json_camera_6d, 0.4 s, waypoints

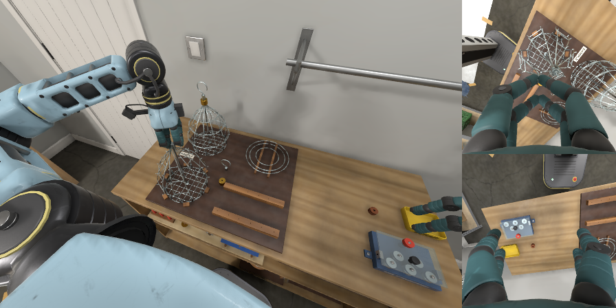R 404 143 290, 0 64 77, -87 -38 32, 112, tips 19 -66 131, 19 66 131, -19 66 131, -19 -66 131. L -167 -35 502, 0 65 76, -16 -75 64, 0, tips 19 5 131, 19 -7 131, -19 -5 130, -19 5 130. Base. Head 30 50. Camera 663, 0 -64 -77
{"right": {"position": [0.404, 0.143, 0.290], "rotation": [-0.499, 0.664, -0.557, -0.867, -0.383, 0.320], "gripper": 0.112, "thumb": [0.019, -0.066, 0.131], "index": [0.019, 0.066, 0.131], "middle": [-0.019, 0.066, 0.131], "ring": [-0.019, -0.066, 0.131]}, "left": {"position": [-0.167, -0.035, 0.502], "rotation": [-0.988, 0.123, -0.099, -0.157, -0.751, 0.642], "gripper": 0.000, "thumb": [0.019, 0.005, 0.131], "index": [0.019, -0.007, 0.131], "middle": [-0.019, -0.005, 0.130], "ring": [-0.019, 0.005, 0.130]}, "base": [0.000, 0.000, 0.000], "head": [0.523, 0.873]}

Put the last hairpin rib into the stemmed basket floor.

{"right": {"position": [0.405, 0.144, 0.290], "rotation": [-0.499, 0.664, -0.556, -0.866, -0.383, 0.320], "gripper": 0.112, "thumb": [0.019, -0.066, 0.131], "index": [0.019, 0.066, 0.131], "middle": [-0.019, 0.066, 0.131], "ring": [-0.019, -0.066, 0.131]}, "left": {"position": [-0.172, -0.035, 0.503], "rotation": [-0.987, 0.120, -0.105, -0.160, -0.750, 0.642], "gripper": 0.000, "thumb": [0.019, -0.007, 0.124], "index": [0.019, 0.013, 0.119], "middle": [-0.019, 0.010, 0.121], "ring": [-0.019, -0.012, 0.121]}, "base": [0.000, 0.000, 0.000], "head": [0.518, 0.873]}
